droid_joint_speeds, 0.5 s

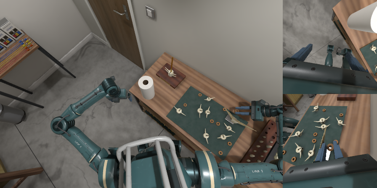R joints 69 90 -81 69 -38 87 -104, 379 -514 106, 19 72 -67, 97 -25 1, 23. L joints 118 50 -98 106 111 -98 57, 418 214 252, 0 0 -100, 0 -100 0, 110. Torso joints 250. Base. Camera 146 -31 1032, 36 14 -92, 3 -99 -14

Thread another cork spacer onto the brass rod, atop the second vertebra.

[0.19, -0.17, 0.25, 0.39, -0.22, -0.29, 0.81, 0.85, 0.00, 0.00, 0.00, 0.00, 0.00, 0.00, 0.00, 0.00, 0.000, 0.000, 0.000, 0.000]
